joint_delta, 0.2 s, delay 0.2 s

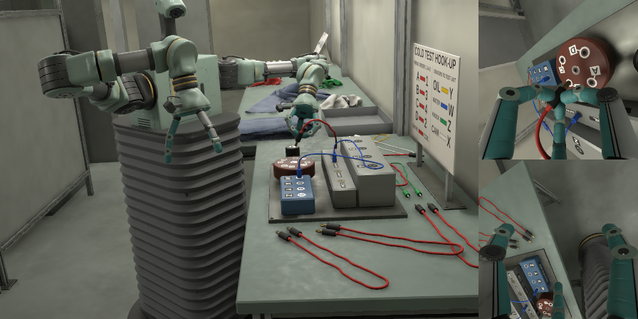R joints 120 56 -103 116 130 -106 -77, 475 -290 229, 25 -4 -97, -95 17 -26, 142, tips 0 -82 147, 71 41 147, -71 41 147. L joints 83 69 -84 131 107 -55 33, 423 160 145, 27 -65 -71, -63 44 -64, 12, tips 0 13 129, 14 -7 132, -14 -5 133. Torso joints 318. Base. Camera 1385 -1048 561, -68 67 -29, 71 70 -8

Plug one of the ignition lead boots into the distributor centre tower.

Rt500500500i500500500m500500500 L443464499518385539326488t500496498i485507491m515506490 B500500500
